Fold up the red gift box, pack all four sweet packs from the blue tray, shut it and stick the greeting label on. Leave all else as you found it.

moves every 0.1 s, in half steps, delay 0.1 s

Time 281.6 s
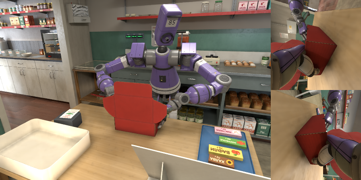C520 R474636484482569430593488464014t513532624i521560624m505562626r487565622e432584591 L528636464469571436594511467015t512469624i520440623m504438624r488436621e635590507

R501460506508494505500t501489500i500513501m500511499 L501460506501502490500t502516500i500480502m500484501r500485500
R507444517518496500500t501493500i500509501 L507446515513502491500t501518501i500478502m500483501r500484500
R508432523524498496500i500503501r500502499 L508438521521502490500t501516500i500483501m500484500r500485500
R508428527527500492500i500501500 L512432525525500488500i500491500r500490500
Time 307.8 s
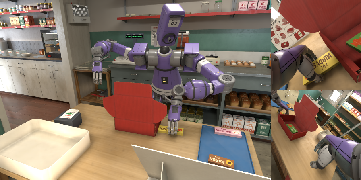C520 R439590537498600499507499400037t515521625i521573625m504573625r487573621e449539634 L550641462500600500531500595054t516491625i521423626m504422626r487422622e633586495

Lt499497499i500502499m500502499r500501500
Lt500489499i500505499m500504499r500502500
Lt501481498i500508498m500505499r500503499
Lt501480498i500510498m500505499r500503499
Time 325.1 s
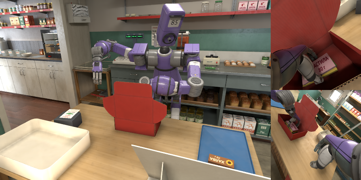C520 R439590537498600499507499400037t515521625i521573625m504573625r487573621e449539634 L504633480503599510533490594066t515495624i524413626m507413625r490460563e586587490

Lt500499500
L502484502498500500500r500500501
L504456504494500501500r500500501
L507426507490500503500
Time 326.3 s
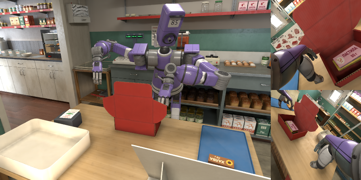C520 R439590537498600499507499400037t515521625i521573625m504573625r487573621e449539634 L546611469498600497538504593066t515494624i524413626m507413625r490460566e631577491

L629506429498504502500e629480566
L609508403496504502500e591482557
L589510382e551488535
L572512368498504500500e515496511
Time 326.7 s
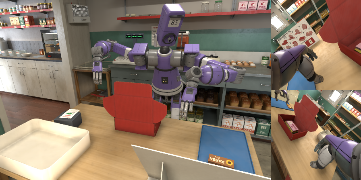C520 R439590537498600499507499400037t515521625i521573625m504573625r487573621e449540634 L570613450497600495541506591066t515494624i524413626m507413625r490460566e651573502

L563514361496504502500e494500495
L559516361496504502500e479500484
L557516361496504502500
L554524366496504502500
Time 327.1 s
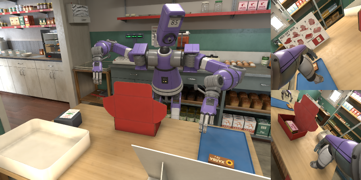C520 R439590537498600499507499400037t515521625i521573625m504573625r487573621e449539634 L584616419496600493544508590066t515494624i524413626m507413625r490460566e647573499

L549538380496502502500
L536554409496502500500
L514568461
L499558492
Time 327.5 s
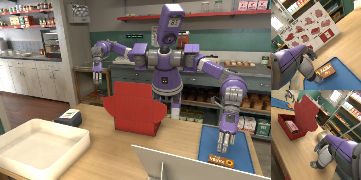C520 R439590537498600499507499400037t515521625i521573625m504573625r487573621e449539634 L592626401495600492545509589066t515494624i524413626m507413625r490460566e636578493

L496530500
hold
hold
hold
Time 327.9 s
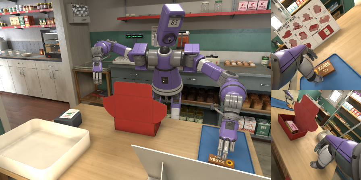C520 R439590537498600499507499400037t515521625i521573625m504573625r487573621e449539634 L591630400496600491545510589066t515494624i524413626m507413625r490460566e635580493

hold
L498514502t500496500i500502500m500503500
L498526500i499501500m499501500
L498532500t500492500i499503500m499503500r500500498
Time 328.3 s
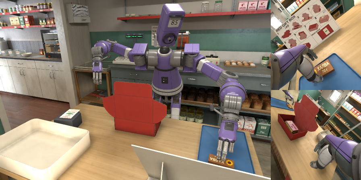C520 R439590537498600499507499400037t515521625i521573625m504573625r487573621e449539634 L591633401496600491545510589062t515491624i524414626m507414625r490460566e634581493

L500532500t500499500i500499500m499500500r499500500
L502530500t500496500i500502500m500503500r499500500
L500528500t500502500m500501500r500500501
L498520500
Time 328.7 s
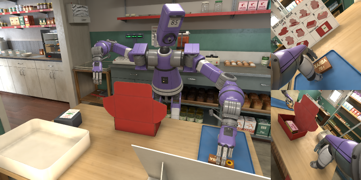C520 R439590537498600499507499400037t515521625i521573625m504573625r487573621e449539634 L591639401496600492545509589056t515487624i523416626m506416625r489460566e633584494

hold
Lm501500500
hold
Lt500497500i500503500m500502500
Lt500495500i500505500m500505500
hold
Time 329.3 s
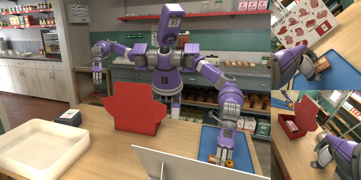C520 R439590537498600499507499400037t515521625i521573625m504573625r487573621e449539634 L591640400496599491545510589054t515487624i523418626m506418625r490460566e632584494

Lt500495500i500505500m500501500
Lt500496500i500505500m500499500
Lt500501500i500501500m500501500
Lt500497500i500503500m500503500r500500499
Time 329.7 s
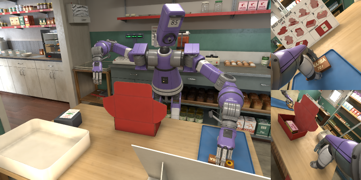C520 R439590537498600499507499400037t515521625i521573625m504573625r487573621e449539634 L591640400495599491545510589050t515484624i524420626m506418625r490460566e632584494

Lt500493499i500505499m500505499r500500497
Lt500490498i500506499m500506499
Lt500491499r500500497
Lt500491499i500508499m500507499r500500497
hold
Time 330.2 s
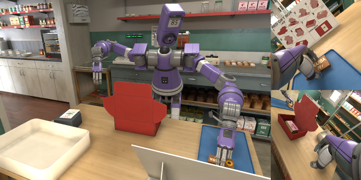C520 R439590537498600499507499400037t515521625i521573625m504573625r487573621e449539634 L591640400495599491545510589046t516481624i524420625m506419625r490460562e632584494

Lr500500497
hold
L502500502m500507499r500499497
L502488502
L502474502
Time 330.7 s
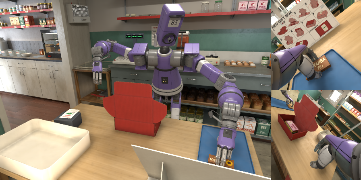C520 R439590537498600499507499400037t515521625i521573625m504573625r487573621e449539634 L591640400496600491545510589046t516481624i524421625m506419625r490459558e632584494

L502464502t499491499i499507500r500499499e512478499
L500468500t501491499i499506500m500506500
L500478500m500506499r500499499
L500492500t502490498i499507499m500507499r500499499
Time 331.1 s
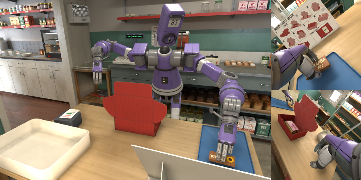C520 R439590537498600499507499400037t515521625i521573625m504573625r487573621e449539634 L591633400496600491545510589040t515479624i524425625m506423625r490458557e634580493

Lt502489498
hold
L500496500
L500474500
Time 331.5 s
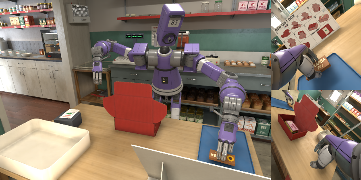C520 R439590537498600499507499400037t515521625i521573625m504573625r487573621e449539634 L591633400496600492545509589040t515479624i524425625m506423626r490457556e634580493

L500452500
L500438502
L497434506
L490436523
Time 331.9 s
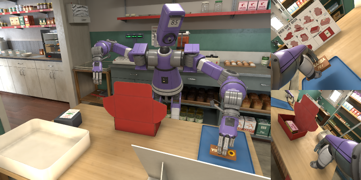C520 R439590537498600499507499400037t515521625i521573625m504573625r487573621e449539634 L591622401496600491545510589040t515479624i523425625m506423626r490457556e636576493

L482446543502498500500
L474466564
L467484579502498500500e544488524
L462496589504498498500
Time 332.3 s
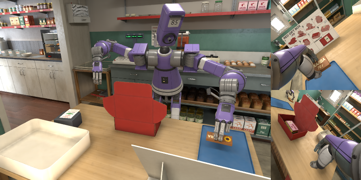C520 R439590537498600499507499400037t515521625i521573625m504573625r487573621e449539634 L586613411496600492544509589040t515479624i523425625m506423626r490457556e645572497

L462498591504498498500
L462498589
L462498589504498500500
L462498589504496500500
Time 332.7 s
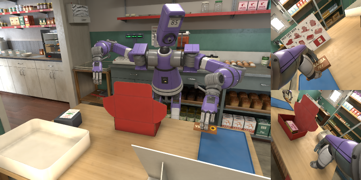C520 R439590537498600499507499400037t515521625i521573625m504573625r487573621e449540634 L578612431497600493543508590040t515479624i523425625m506423626r490457556e651572502

L460498589
L460500587502498498500
L458500587504498498500e493496493
L450498582
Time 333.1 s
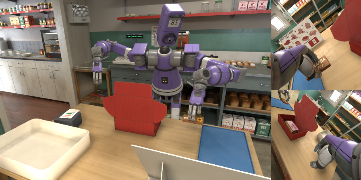C520 R439590537498600499507499400037t515521625i521573625m504573625r487573621e449539634 L570612450497600494540507591040t515479624i523425625m506423626r490457556e651573502

L441496575500498500500
L430498562498498500500
L421498553498498502500
L414498542496498502500
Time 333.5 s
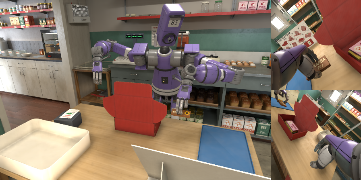C520 R439590537498600499507499400037t515521625i521573625m504573625r487573621e449539634 L556611465497600493539507592040t515479624i523425625m506423626r490457556e640576495

L411496532494498501500e407512459
L409496528494500501500e403508465
L407496528494500501500e400508471
L407498530494498501500e396508478
